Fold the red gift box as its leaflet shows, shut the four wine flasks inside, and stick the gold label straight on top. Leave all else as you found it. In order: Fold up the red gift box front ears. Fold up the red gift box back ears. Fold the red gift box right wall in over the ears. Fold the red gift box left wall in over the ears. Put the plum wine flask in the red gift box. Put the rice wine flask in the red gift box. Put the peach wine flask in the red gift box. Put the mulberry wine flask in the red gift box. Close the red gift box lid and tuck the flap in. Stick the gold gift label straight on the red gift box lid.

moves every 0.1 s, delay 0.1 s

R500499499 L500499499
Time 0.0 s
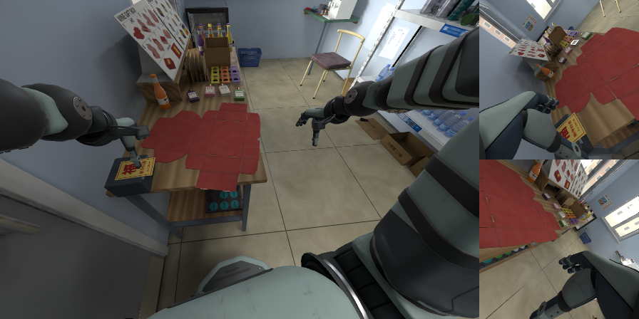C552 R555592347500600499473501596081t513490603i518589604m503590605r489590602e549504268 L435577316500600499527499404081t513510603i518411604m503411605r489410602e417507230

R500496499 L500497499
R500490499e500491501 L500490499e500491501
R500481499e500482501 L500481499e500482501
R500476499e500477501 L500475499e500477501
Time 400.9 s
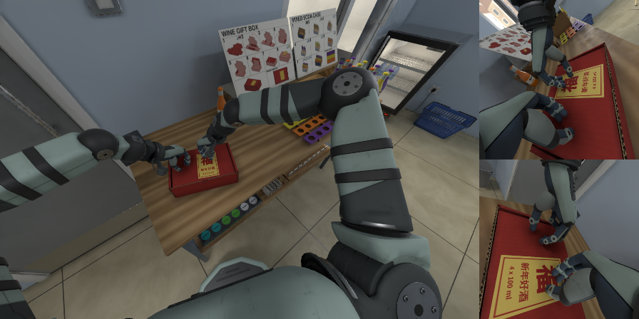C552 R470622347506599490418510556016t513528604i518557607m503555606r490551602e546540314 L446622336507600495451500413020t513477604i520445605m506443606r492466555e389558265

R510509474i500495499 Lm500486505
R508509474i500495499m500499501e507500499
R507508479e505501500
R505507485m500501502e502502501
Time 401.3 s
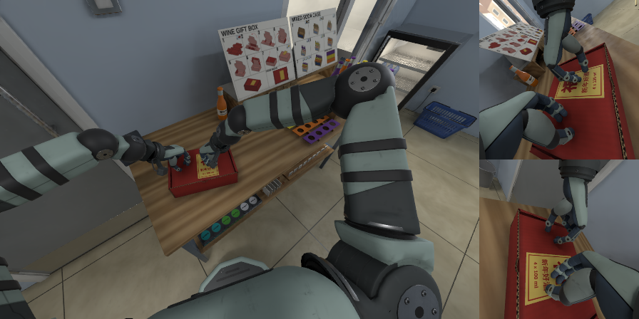C552 R473622338506599490418510556012t513528604i518552606m503553605r490551602e550537313 L446622336507600495451499413020t513477604i520445605m505444606r492466555e389557265

R504507491i500499500m500501503
hold
Lm501485504
hold
R502505498t500498500i500503500m500507502r500502500 L499509498t500502500i500497500m501483503
R503501498t500494500i500507500m501511502r500506500 L500505498t500506500i500494500m500479503
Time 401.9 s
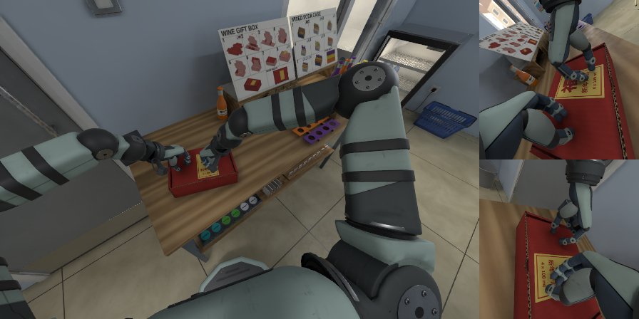C552 R474622334506599490418511556009t513528604i518550605m503549605r490551602e551537313 L446622335507600495451499413020t513477604i520445605m505444605r492466555e389557265

R504495498t500491500i500510500m501517501r500509500 L499499498t500509500i500491500m500474502
R507484499t500489500i500511500m501520501r500511500 L497488497t500511500i500489500m500470500
R514474501t500488500i500511500m500518499r500511500 L492478493t500512500i500489500m499472497
R527468501t500488500i500511500m500508499r500511500 L483468486t500512500i500489500m500492497
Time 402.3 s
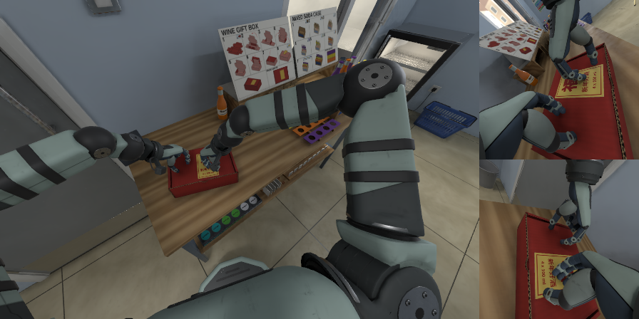C552 R476620333507599489418512556030t513520604i518559605m504565607r489560602e553535310 L446620334507600493451497413043t513485604i520436605m506422607r492466555e389556263

R539468501t500489500i500510500m499504499r500510500 L473466478i500492500m500507499
R547472503m499500499 L464469473m500513501e482496466
R550476506 L460475472
R549479508500500499500 L459480473
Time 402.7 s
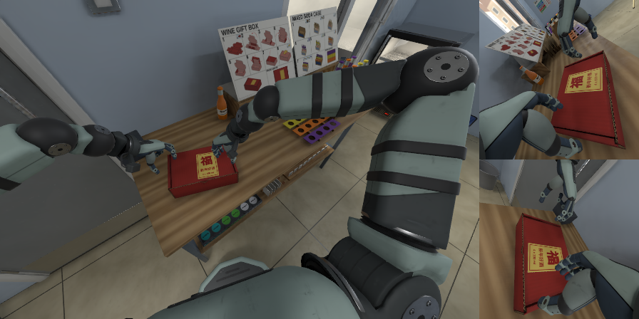C552 R490607334507599489418512556053t513507604i518572605m503573605r489572602e568530304 L435607327507600494451498413062t513496604i520425605m505419605r492466555e383551251

R544482508 L464483475m500502500
R532488505 L474488481
R520493502 L484493488
R509497501 L493497495
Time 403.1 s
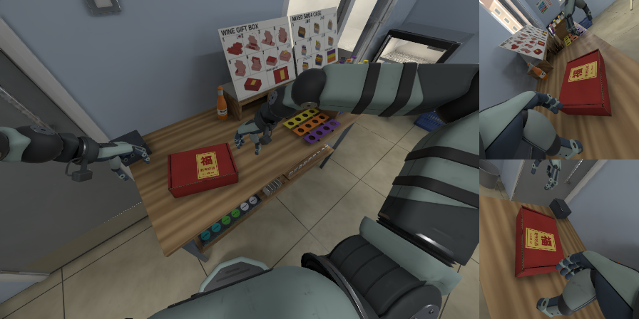C552 R507600337507599489418512556055t513506604i518573605m503573605r489573602e583530296 L420600317507600494451498413060t513497604i520425605m505424605r492466555e377552238

hold
hold
L500500499
hold
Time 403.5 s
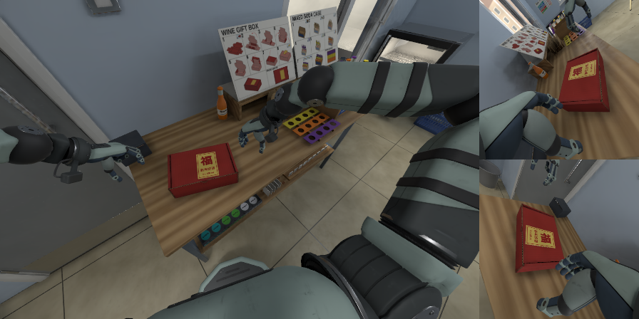C552 R510599337508599489418513556055t513506604i518573605m503573605r489573602e584530295 L418599316507599493451497413060t513497604i520425605m505424605r492466555e377552236

hold
R501499498 L501499498
hold
hold
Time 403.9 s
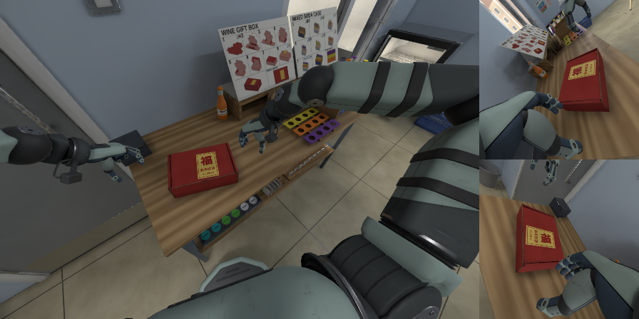C552 R510599337508599489418513556055t513506604i518573605m503573605r489573602e584530295 L418599315507600493451497413060t513497604i520425605m505424605r492466555e377552236

hold
hold
hold
hold
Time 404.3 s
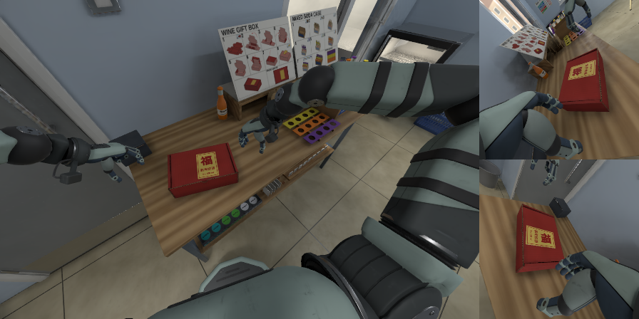C552 R510599337508599489418513556055t513506604i518573605m503573605r489573602e584530295 L418599315507600493451497413060t513497604i520425605m505424605r492466555e377552236

hold
hold
hold
hold
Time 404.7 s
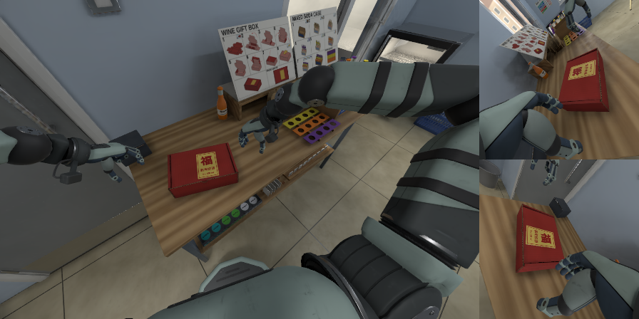C552 R510599337508599489418513556055t513506604i518573605m503573605r489573602e584530295 L418599316507600493451497413060t513497604i520425605m505424605r492466555e377552236

done
